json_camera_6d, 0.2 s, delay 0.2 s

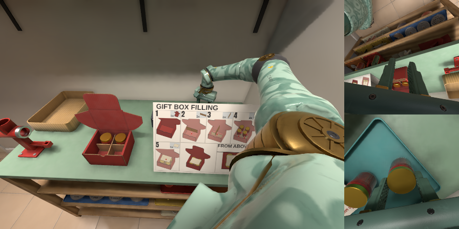R 179 -38 802, 0 74 68, -85 -36 39, 49. L -508 235 252, 25 48 84, -75 -46 48, 24. Base. Head -48 42. Camera 580, 0 -74 -67
{"right": {"position": [0.179, -0.038, 0.802], "rotation": [-0.527, 0.574, -0.627, -0.850, -0.357, 0.387], "gripper": 0.049}, "left": {"position": [-0.508, 0.235, 0.252], "rotation": [-0.618, 0.748, -0.243, -0.747, -0.461, 0.479], "gripper": 0.024}, "base": [0.000, 0.000, 0.000], "head": [-0.839, 0.732]}

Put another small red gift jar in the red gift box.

{"right": {"position": [0.179, -0.067, 0.775], "rotation": [-0.527, 0.574, -0.627, -0.850, -0.358, 0.386], "gripper": 0.039}, "left": {"position": [-0.508, 0.235, 0.252], "rotation": [-0.618, 0.748, -0.243, -0.747, -0.461, 0.479], "gripper": 0.024}, "base": [0.000, 0.000, 0.000], "head": [-0.838, 0.732]}
